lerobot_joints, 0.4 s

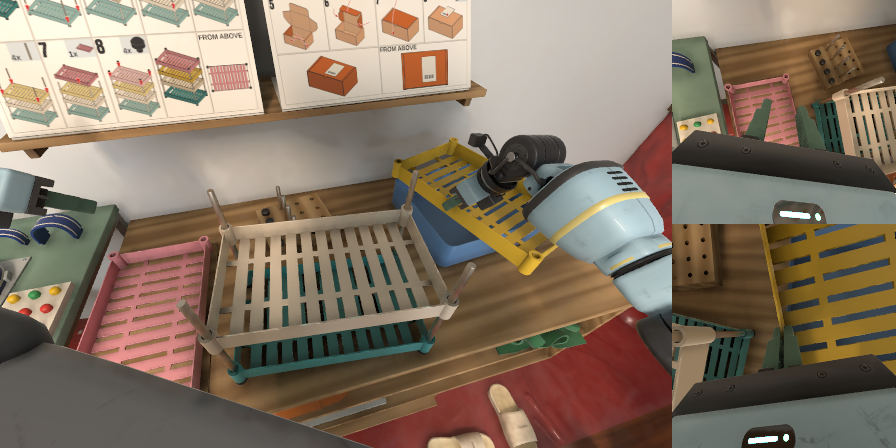R joints 90 17 -58 55 -112 70 -18, 701 -110 186, 32 37 -87, 75 -66 -1, 3. L joints 58 126 -46 134 -91 35 32, 368 494 334, 61 4 -79, 8 -100 0, 35. Torso joints 455. Base. Head 15 46. Camera 163 21 621, 67 18 -72, 26 -97 0
{"right_j1.pos": 89.6, "right_j2.pos": 16.6, "right_j3.pos": -58.1, "right_j4.pos": 55.5, "right_j5.pos": -112.0, "right_j6.pos": 70.2, "right_j7.pos": -18.3, "right_grip.pos": 2, "left_j1.pos": 58.4, "left_j2.pos": 126.5, "left_j3.pos": -46.3, "left_j4.pos": 133.5, "left_j5.pos": -90.5, "left_j6.pos": 35.3, "left_j7.pos": 32.5, "left_grip.pos": 32, "t1.pos": 454.7, "forward.pos": 0.0, "left.pos": 0.0, "turn_left.pos": 0.0, "pan.pos": 14.9, "tilt.pos": 45.9}

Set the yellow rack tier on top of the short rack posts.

{"right_j1.pos": 89.7, "right_j2.pos": 30.5, "right_j3.pos": -54.1, "right_j4.pos": 72.9, "right_j5.pos": -103.1, "right_j6.pos": 80.4, "right_j7.pos": -24.1, "right_grip.pos": 0, "left_j1.pos": 58.4, "left_j2.pos": 126.5, "left_j3.pos": -46.3, "left_j4.pos": 133.6, "left_j5.pos": -90.6, "left_j6.pos": 35.3, "left_j7.pos": 32.5, "left_grip.pos": 32, "t1.pos": 454.8, "forward.pos": 0.0, "left.pos": 0.0, "turn_left.pos": 0.0, "pan.pos": 14.9, "tilt.pos": 45.9}
